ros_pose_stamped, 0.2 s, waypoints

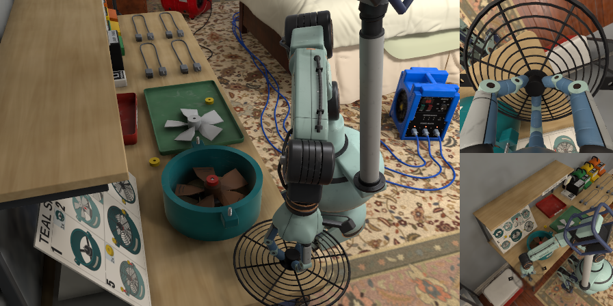R 255 490 76, 1 -1 -100, 84 54 0, 25, tips 0 -23 145, 16 9 144, -17 10 144. Base. Camera 529 974 772, -22 -75 -62, -96 27 1
pose: {position: {x: 0.2549, y: 0.4898, z: 0.0761}, orientation: {x: 0.481, y: 0.877, z: -0.002, w: 0.006}}
gripper: {position: 0.0247}
thumb: {thumb_x: 0.0000, thumb_y: -0.0227, thumb_z: 0.1448}
index: {index_x: 0.0164, index_y: 0.0093, index_z: 0.1441}
middle: {middle_x: -0.0169, middle_y: 0.0097, middle_z: 0.1445}
base: {forward: 0.0000, left: 0.0000, turn_left: 0.000}

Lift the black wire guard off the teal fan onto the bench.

pose: {position: {x: 0.2561, y: 0.4879, z: 0.0354}, orientation: {x: 0.480, y: 0.877, z: 0.001, w: 0.005}}
gripper: {position: 0.0097}
thumb: {thumb_x: 0.0000, thumb_y: -0.0017, thumb_z: 0.1338}
index: {index_x: -0.0083, index_y: -0.0055, index_z: 0.1265}
middle: {middle_x: 0.0085, middle_y: -0.0055, middle_z: 0.1267}
base: {forward: -0.0001, left: 0.0002, turn_left: 0.000}
